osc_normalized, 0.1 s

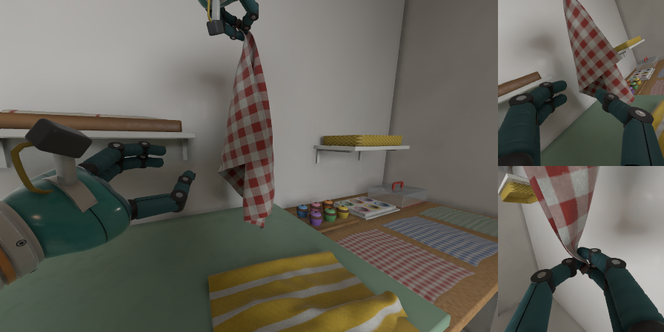R 578 -181 1351, 76 -65 -3, 65 76 0, 0, tips 0 -3 144, 12 2 148, -12 0 146. L 469 -22 1064, 72 -67 18, -53 -70 -48, 42, tips 0 30 145, 12 -29 146, -12 -29 147. Base. Head -23 9. Camera 194 -36 1104, 91 -38 -15, -39 -92 0

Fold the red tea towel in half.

[0.000, 0.000, 0.000, 0.000, 0.000, 0.000, 1.00, 0.000, 0.000, 0.000, 0.000, 0.000, 0.000, 0.000, 0.000, 0.000, 0.002, -0.062, -0.004, 0.021, -0.096, 0.034, 0.34, 0.000, 0.000, 0.000, 0.000, 0.000, 0.000, 0.000, 0.000, 0.000, 0.000, 0.000, 0.000, 0.000, 0.000]
